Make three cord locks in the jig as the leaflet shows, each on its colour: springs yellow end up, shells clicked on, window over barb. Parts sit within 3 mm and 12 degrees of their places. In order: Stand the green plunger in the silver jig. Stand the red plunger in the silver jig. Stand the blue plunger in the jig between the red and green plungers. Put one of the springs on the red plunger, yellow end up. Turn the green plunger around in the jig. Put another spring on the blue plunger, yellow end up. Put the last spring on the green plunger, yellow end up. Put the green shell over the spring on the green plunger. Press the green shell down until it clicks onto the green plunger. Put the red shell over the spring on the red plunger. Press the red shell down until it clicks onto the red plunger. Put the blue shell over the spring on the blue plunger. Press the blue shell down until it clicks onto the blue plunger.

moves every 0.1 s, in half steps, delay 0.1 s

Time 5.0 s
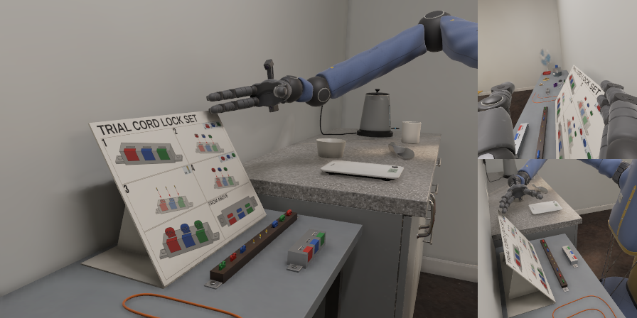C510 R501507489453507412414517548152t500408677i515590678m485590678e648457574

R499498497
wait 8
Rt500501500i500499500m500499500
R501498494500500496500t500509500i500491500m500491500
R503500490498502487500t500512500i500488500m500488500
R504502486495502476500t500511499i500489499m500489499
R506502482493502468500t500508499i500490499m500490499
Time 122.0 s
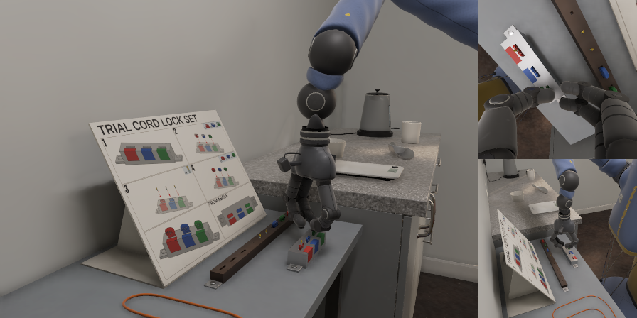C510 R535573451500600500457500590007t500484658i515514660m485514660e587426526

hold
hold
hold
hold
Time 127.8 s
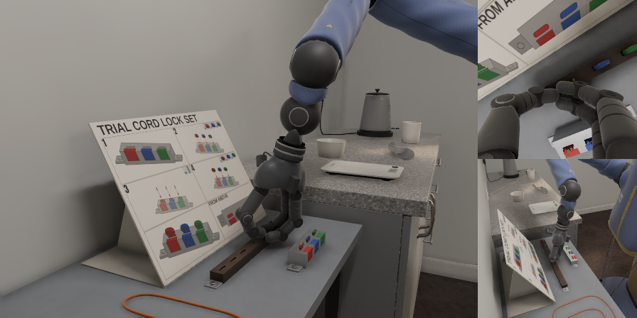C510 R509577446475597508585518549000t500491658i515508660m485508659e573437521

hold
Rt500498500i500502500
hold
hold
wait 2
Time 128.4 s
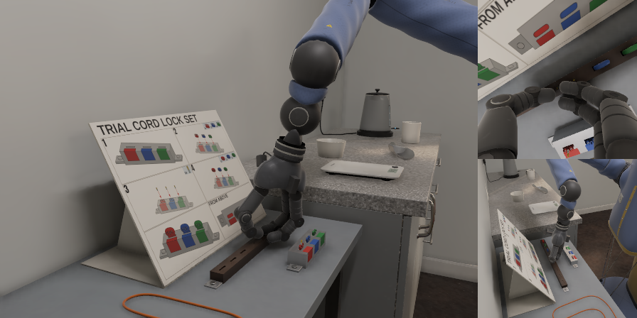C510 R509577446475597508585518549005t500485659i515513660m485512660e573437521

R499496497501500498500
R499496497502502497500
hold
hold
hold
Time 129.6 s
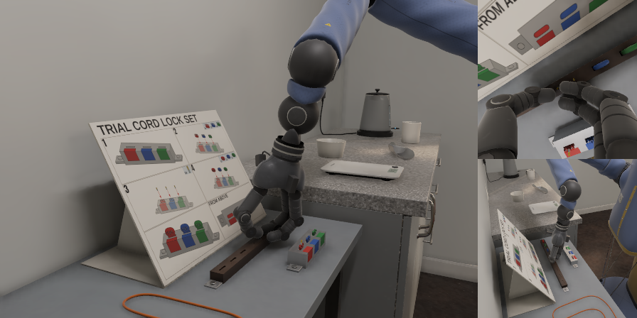C510 R509577446476597509586516549005t500485659i515513660m485512660e572437520

R500500496499500502500
hold
hold
hold
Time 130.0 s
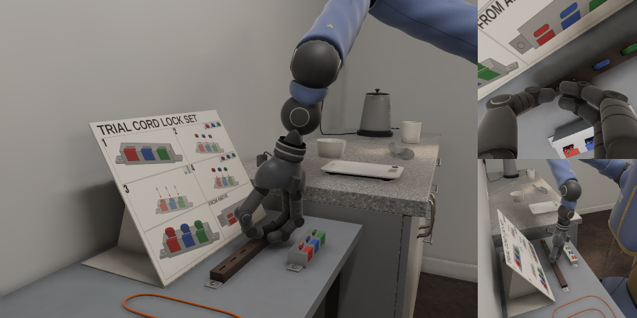C510 R509577446475596509585518549005t500485659i515513660m485512660e573437521

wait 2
R501496498501500498500
R499496497499502497500
hold
R500500500
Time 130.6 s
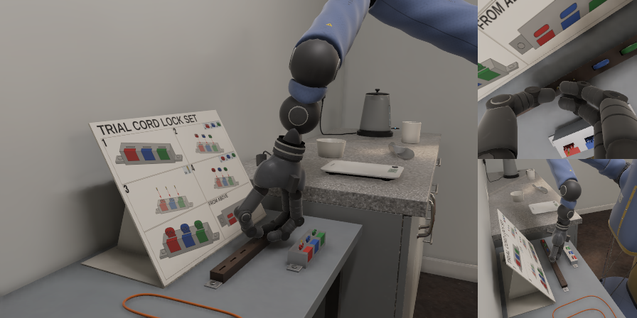C510 R509577446476597509586517548005t500485659i515513660m485512660e573437520

hold
hold
R500498496
hold
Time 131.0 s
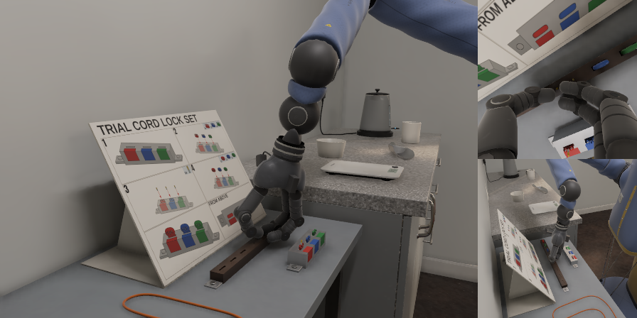C510 R509577447476597509586517548005t500485659i515513660m485512660e573437521

hold
hold
Rt500506500i500495500m500495500
hold
Ri500495500m500495500
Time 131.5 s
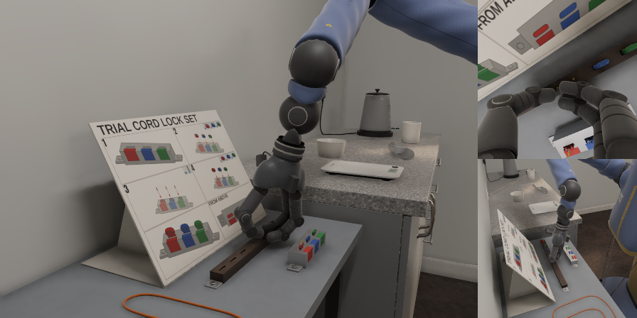C510 R509577446476597509586517548000t500488659i515511660m485511661e573437521

Rt500501499i500498499m500498499
Rt500501499i500498499m500498499
Rt500501499
hold
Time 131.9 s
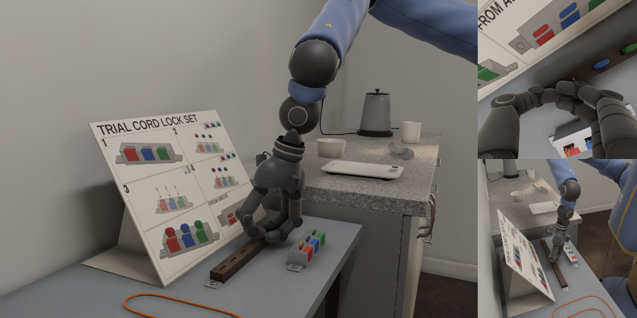C510 R509577446476597509586517548000t500491658i515507660m485507660e573437521

hold
hold
hold
Rt500498500i500502500m500502500
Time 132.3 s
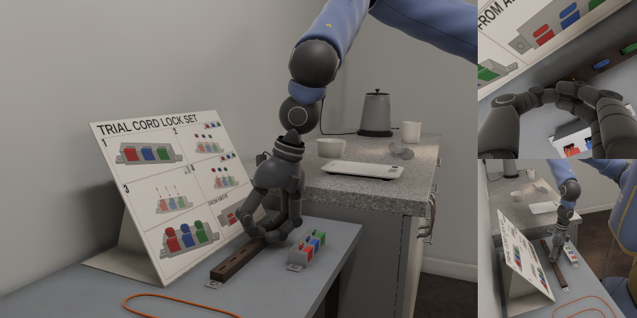C510 R509577446476597509586517548000t500491658i515507660m485507660e573437521

Rt500495500i500505500m500505500
Rt500494500i500506500m500506500
Rt500496501
hold
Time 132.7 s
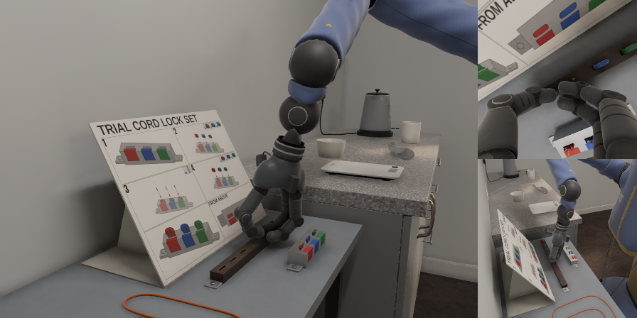C510 R509577446476597509586517548002t500487658i515512660m485511660e573437521

hold
hold
hold
hold
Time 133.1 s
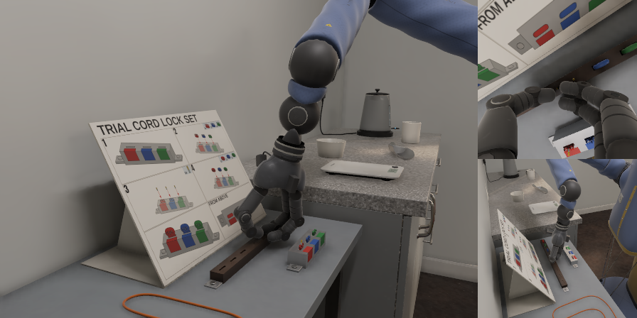C510 R509577446476597509586517548005t500486659i515513660m485513660e573437521

hold
Rt500506499i500496500m500495500
Rt500506499
Rt500505500i500496500
Rt500499500i500500501m500499500
Rt500500499i500499500m500499500
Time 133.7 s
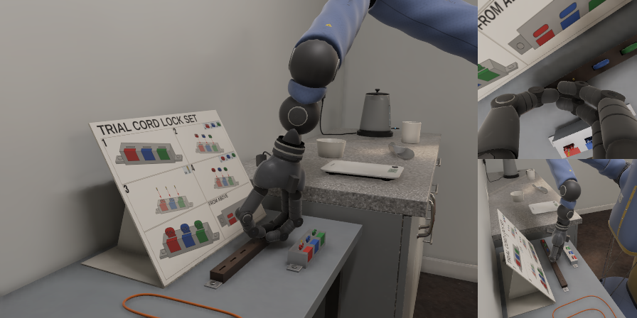C510 R509577446476597509586517548000t500491658i515509660m485508660e573437521

Rt500501499
hold
hold
hold
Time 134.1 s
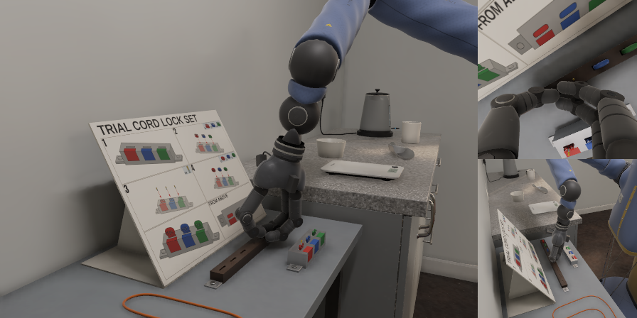C510 R509577446476597509586517548000t500492657i515509660m485508660e573437521

hold
Rt500497501i500501500m500502500
Rt500495501i500503500m500504500
Rt500494501i500504500m500505500
hold
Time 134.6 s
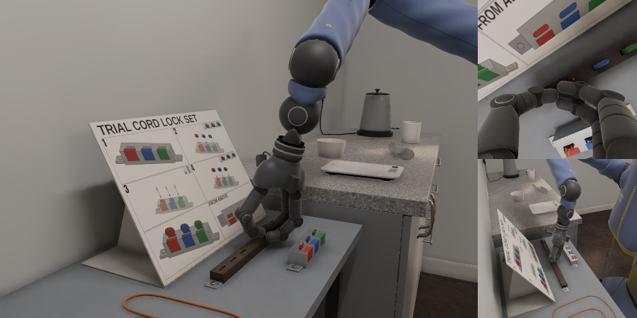C510 R509577446476597509586517548000t500490658i515510660m485509660e573437521

hold
hold
R499496497503498499500
R499496497504498500500
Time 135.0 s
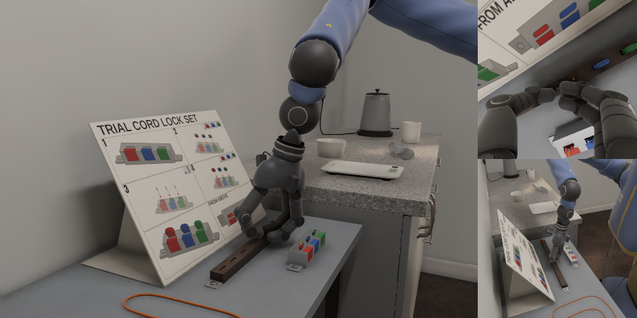C510 R509577446476597509586517548005t500486659i515513660m485513660e573437521

R499498497
R501500498
R501500498
hold
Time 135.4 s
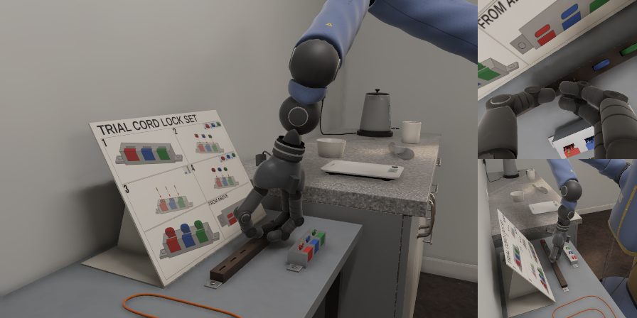C510 R509577446476597510585516549005t500485659i515513660m485513660e572437519

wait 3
Rt500506500i500495500m500495500
hold
Ri500495500m500495500
Rt500501499i500499499m500499499
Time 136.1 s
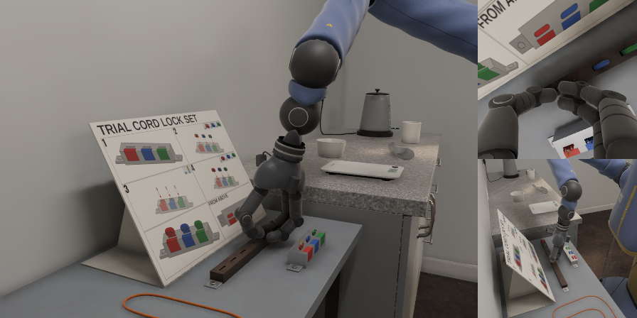C510 R509577446476597510585516549000t500490659i515510660m485510660e572437519

Rt500501499i500499499m500499499
Ri500498499
hold
hold
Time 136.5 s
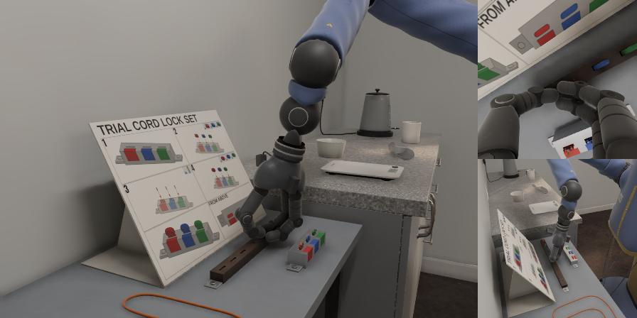C510 R509577446476597510585516549000t500491658i515509660m485508659e572437519

R499492497
R501482498
R508470495
R518460490
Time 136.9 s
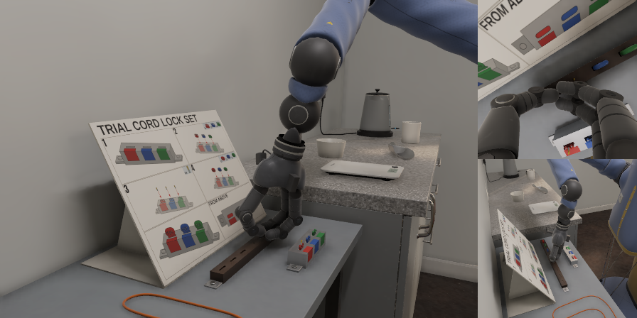C510 R509575446476597510585516549000t500491658i515507660m485508659e573436519

R539462481e522470499
R561472471e519472500
R572488468498500499500e512480495
R573498467
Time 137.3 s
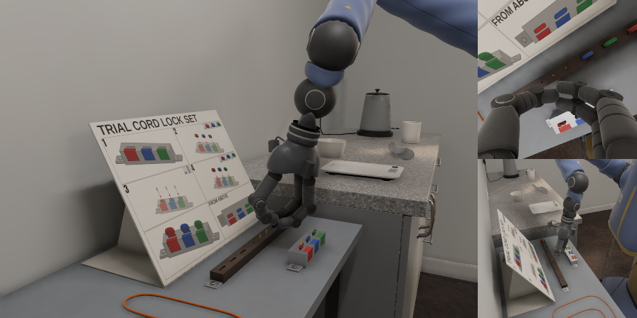C510 R517568443475596510585517549000t500491658i515507659m485508659e577430518

R563504472
R548506477
R530510485
R514512492
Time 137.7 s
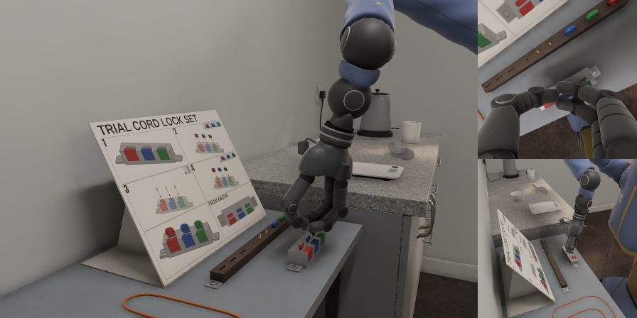C510 R531569438475596509585517549000t500491658i515507659m485508659e577427516

hold
hold
hold
hold
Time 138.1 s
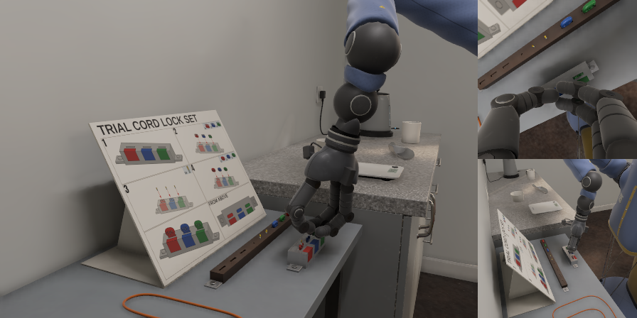C510 R532570437476597509585517549000t500491658i515507659m485508659e576428516

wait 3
R499492497
R497486498
R484488504
R465492512
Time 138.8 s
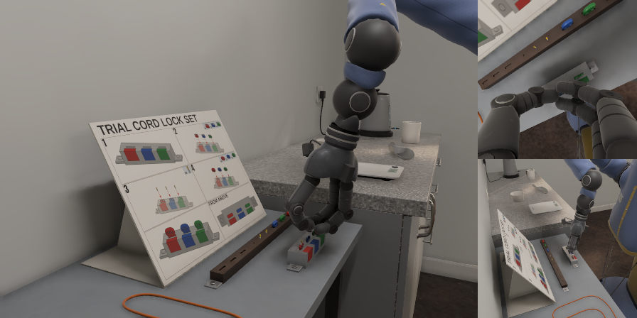C510 R532569437476597509585517549000t500491658i515507659m485508659e577428516

R444496520t500499500i500501500m500501500e505510515
R431498527t500496500i500504500m500503500e503514515
R427504529499502502500t500495501i500506501m500505501e496520514
R431510527t500495501
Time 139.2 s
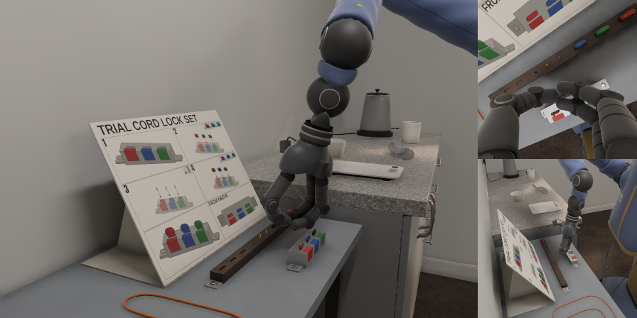C510 R519569442476597509586516549000t500489658i515509659m485509659e577429519

R448522518
R468530511t500499500i500501500
R485526503
R496516500
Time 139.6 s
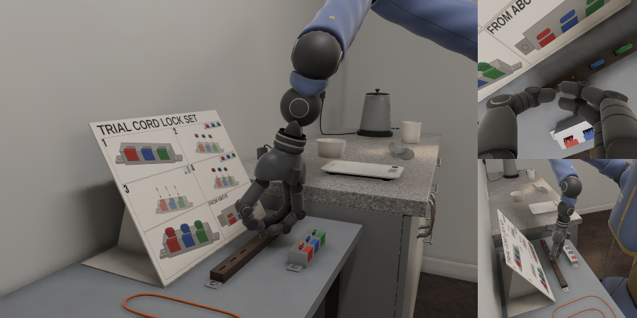C510 R509574446476597509586517548005t500486659i515513660m485512660e574435520

R501508498
hold
hold
R499498497
hold
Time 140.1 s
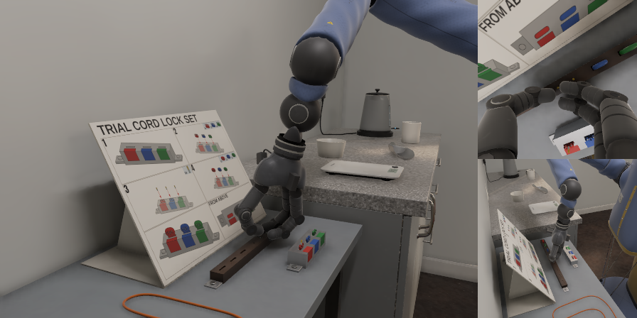C510 R509576446476597509586517548004t500486659i515513660m485512660e573437521

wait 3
R499502497
hold
R501504498
hold
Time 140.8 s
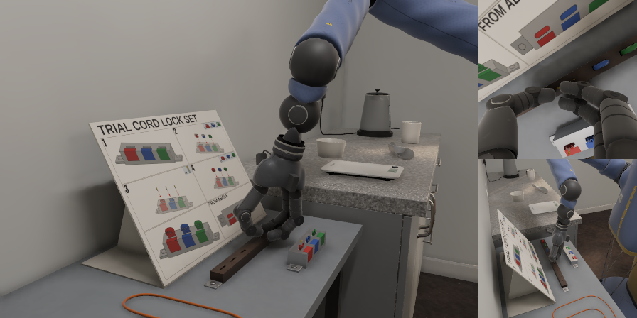C510 R509576446476597509586517548004t500486659i515513660m485512660e573437521

R499502497
hold
hold
hold
hold
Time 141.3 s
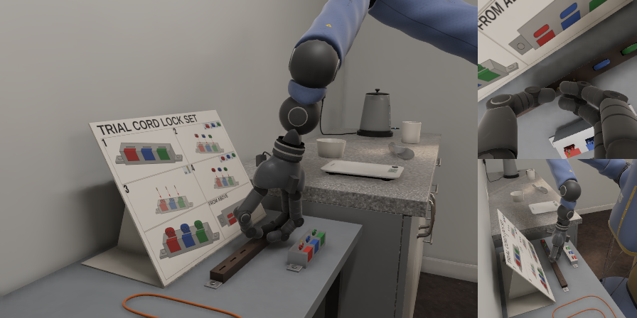C510 R509577446476597509586517548004t500486659i515513660m485512660e573438521

hold
R502496497
R502496497501498498500
hold
R499500497
hold
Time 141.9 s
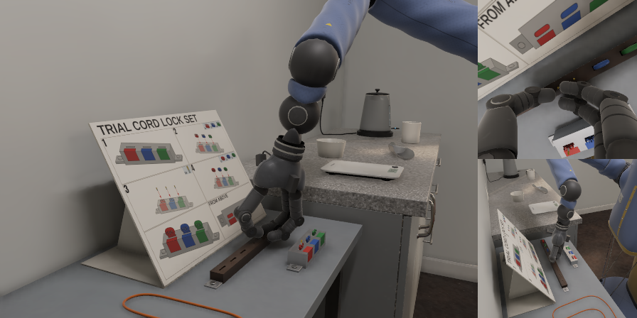C510 R509577446476597509585517549004t500486659i515513660m485512660e573437520

hold
R501498498
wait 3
R499498497502500501500
R499496497502502504500
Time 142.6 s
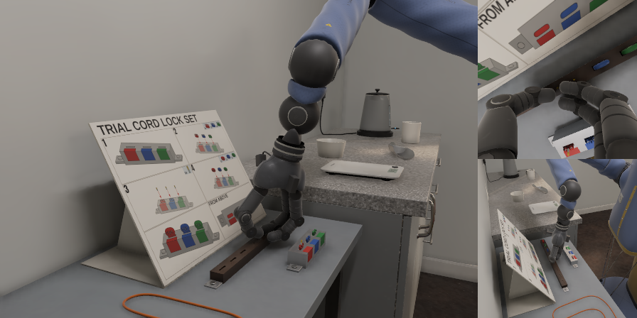C510 R509577446476597509585517549004t500486659i515513660m485512660e573437520

R501498498
hold
hold
hold
hold
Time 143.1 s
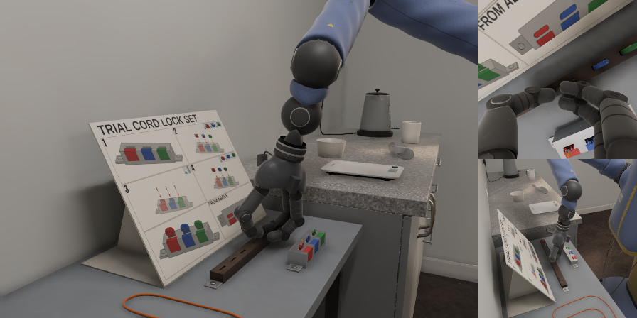C510 R509577446475596510586517549004t500486659i515513660m485512660e572437520

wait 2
Rt500505500i500495500m500495500
hold
Rt500505500i500495500m500495500
Rt500501499i500499499m500499499
Rt500501499i500499499m500499499
Rt500501499i500499499m500499499
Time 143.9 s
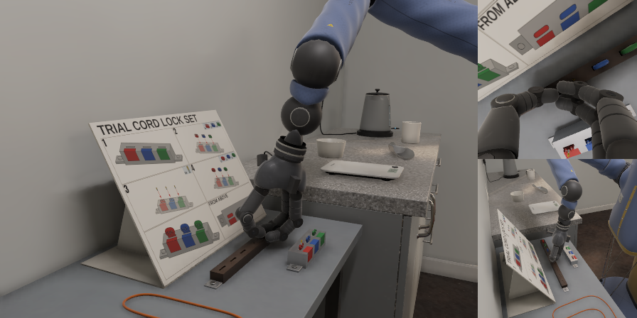C510 R509577446475596510586517549000t500491658i515508660m485508660e572437520

hold
hold
hold
hold
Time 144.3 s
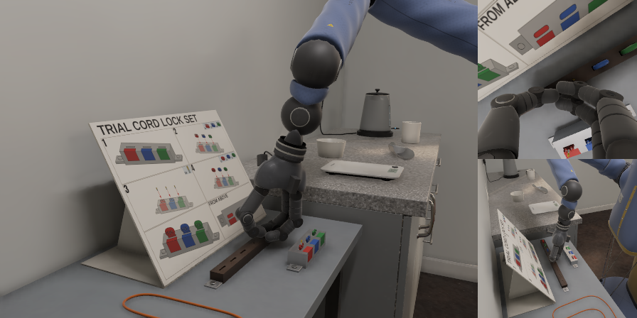C510 R509577446475596510586517549000t500491658i515507659m485507659e572437520

Rt500498500i500502500m500502500
Rt500495501i500505501m500505501
Rt500494501i500505501m500506501
Rt500496501
Ri500502500m500502500
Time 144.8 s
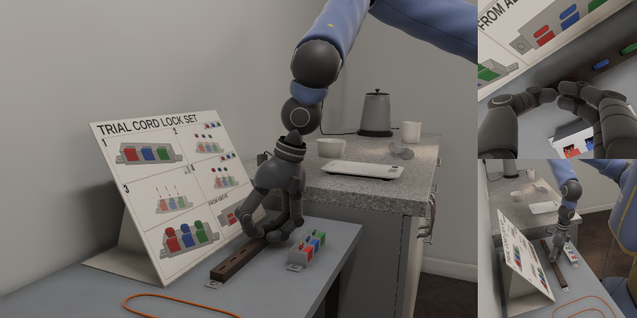C510 R509577446475596510586517549003t500487658i515512660m485512660e572437520

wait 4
Rt500505500i500495500m500495500
hold
Rt500505500i500495500m500495500
Rt500501499i500499499m500499499
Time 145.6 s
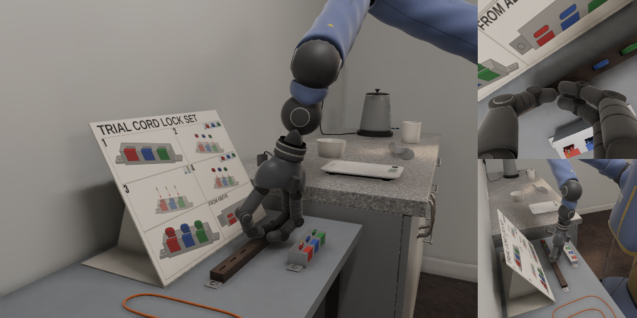C510 R509577446475596510586517549000t500489659i515510660m485510660e572437520

Rt500501499i500499499m500499499
Rt500501499i500499499
Ri500499500m500499500
hold
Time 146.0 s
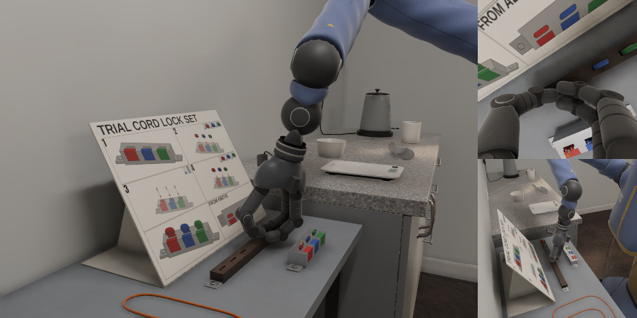C510 R509577446475596510586517549000t500491658i515508659m485508659e572437520

hold
hold
Rt500498500i500502500m500502500
Rt500495501i500505501m500505501
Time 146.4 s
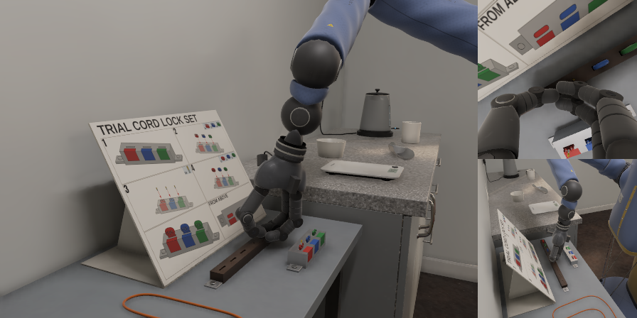C510 R509577446475596510586517549000t500491658i515507659m485507659e572437520

Rt500494501i500505501m500505501
hold
Rt500498500i500502500m500502500
R499498497498500499500
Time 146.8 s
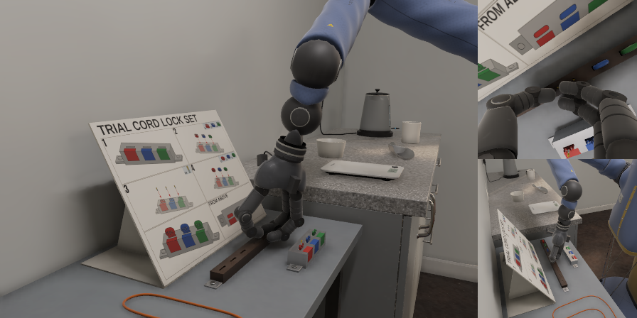C510 R509577446475596510586517549004t500486659i515512660m485512660e572437520

R499498497497498498500
hold
hold
hold
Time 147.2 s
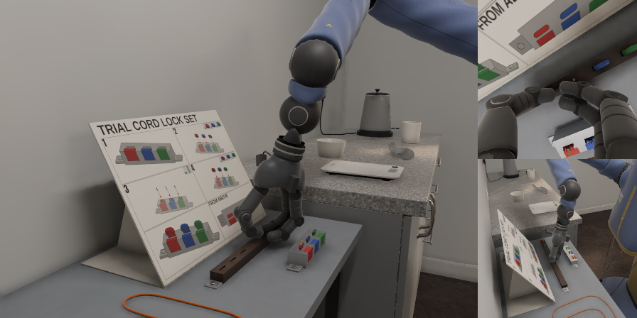C510 R509577447476597508585517549005t500485659i515513660m485513660e573438521

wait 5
Rt500505500i500495500m500495500
hold
Rt500505500i500495500m500495500
Rt500501499i500499499m500499499
